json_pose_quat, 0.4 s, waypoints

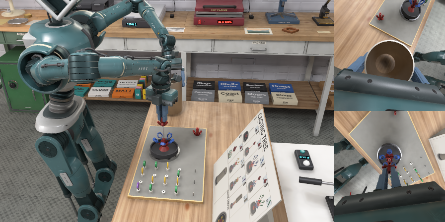R 461 -187 182, 0 1 -100, 92 -39 0, 10. L 455 147 148, 14 -54 -83, -96 -26 0, 99. Base. Camera 631 -1253 866, -12 85 -52, 99 13 -2
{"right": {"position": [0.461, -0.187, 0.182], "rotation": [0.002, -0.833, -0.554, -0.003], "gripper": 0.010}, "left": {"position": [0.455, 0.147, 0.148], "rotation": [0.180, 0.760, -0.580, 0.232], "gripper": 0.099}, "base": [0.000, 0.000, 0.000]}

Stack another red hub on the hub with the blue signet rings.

{"right": {"position": [0.460, -0.187, 0.146], "rotation": [0.001, -0.833, -0.554, -0.004], "gripper": 0.007}, "left": {"position": [0.455, 0.147, 0.151], "rotation": [0.180, 0.761, -0.579, 0.232], "gripper": 0.086}}
